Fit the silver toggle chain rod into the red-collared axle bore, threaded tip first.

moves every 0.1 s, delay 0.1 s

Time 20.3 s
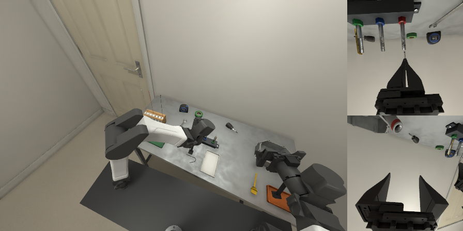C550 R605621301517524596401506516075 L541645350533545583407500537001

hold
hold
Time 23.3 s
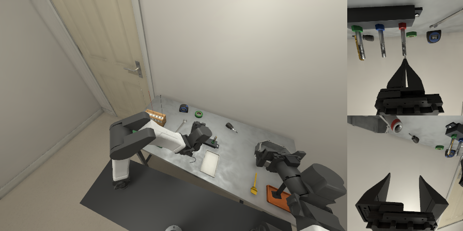C550 R605621301517524596401506516075 L541649349535535587407500537001

hold
hold
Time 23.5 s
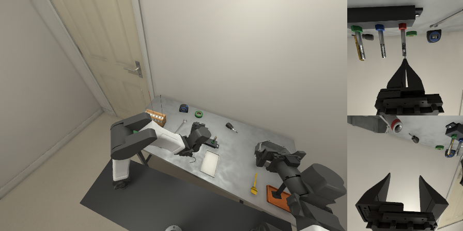C550 R605621301517524596401506516075 L541649349536533587407500538001

L498506497499500503500
hold
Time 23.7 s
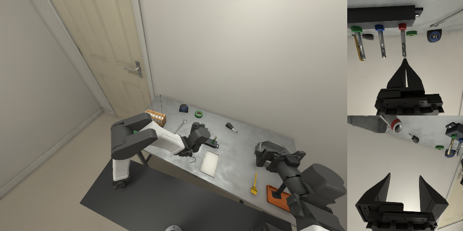C550 R605621301517524596401506516075 L541650349536533587408500538001

hold
L497507498500500503519
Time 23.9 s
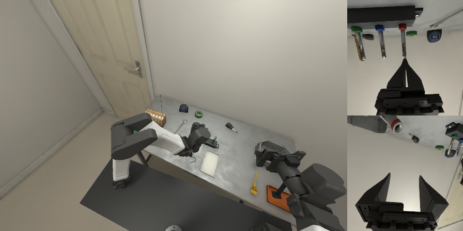C550 R605621301517524596401506516075 L541650349536533587407500538001

hold
hold
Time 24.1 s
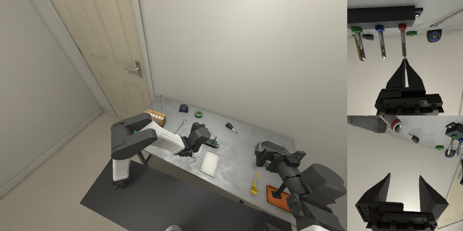C550 R605621301517524596401506516075 L541650349536533587407500538014

hold
L498503497
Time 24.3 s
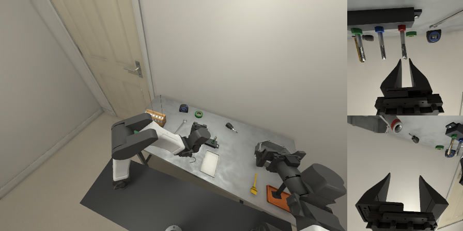C550 R605621301517524596401506516075 L541650349536533587407499538020

L497499493
L495493488
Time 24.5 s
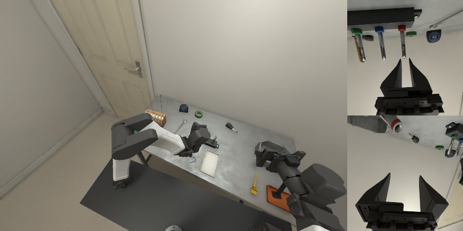C550 R605621301517524596401506516075 L541650348535533587407499538020

L491482479
L489472473
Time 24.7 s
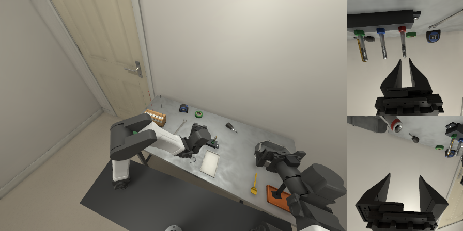C550 R605621301517524596401506516075 L540650346535534587408498538020

L490471473
L491478478
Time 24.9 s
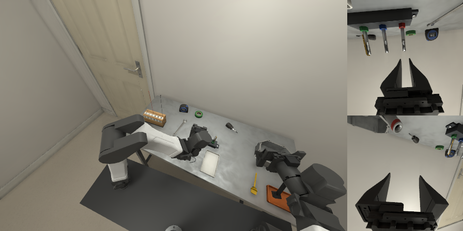C550 R605621301517524596401506516075 L538645341535534587408498538020

L493489487
hold
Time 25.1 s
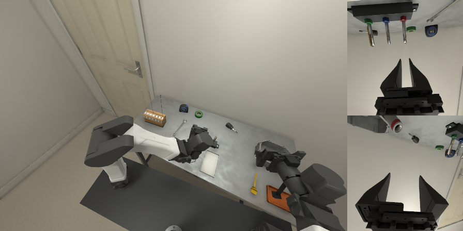C550 R605621301517524596401506516075 L537639336536534587408499538020

hold
L498499499
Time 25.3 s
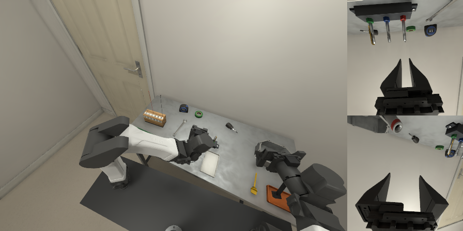C550 R605621301517524596401506516075 L537639336535534587408498538020

hold
hold
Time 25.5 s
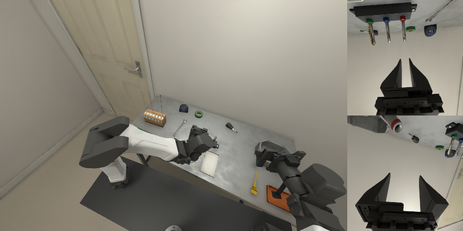C550 R605621301517524596401506516075 L536639336535534587408498538020

hold
hold
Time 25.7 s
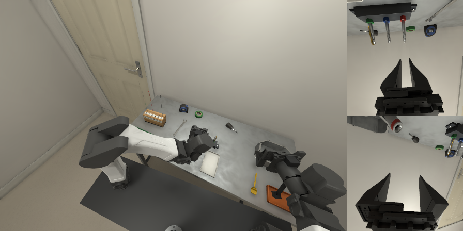C550 R605621301517524596401506516075 L536639336535534587408498538020

hold
hold
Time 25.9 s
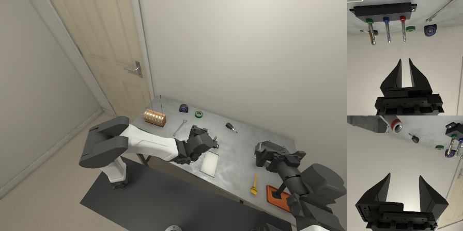C550 R605621301517524596401506516075 L536639336535534587408498538020

hold
hold
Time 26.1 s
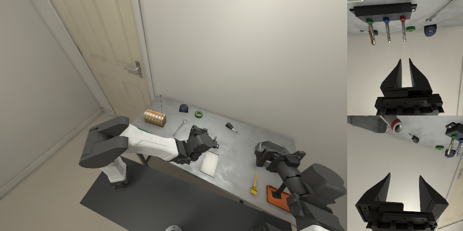C550 R605621301517524596401506516075 L536639336535534587408498538020

hold
hold
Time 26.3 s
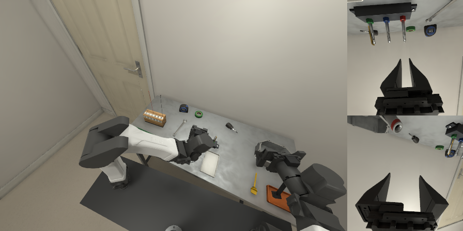C550 R605621301517524596401506516075 L536639336535534587408498538020

done
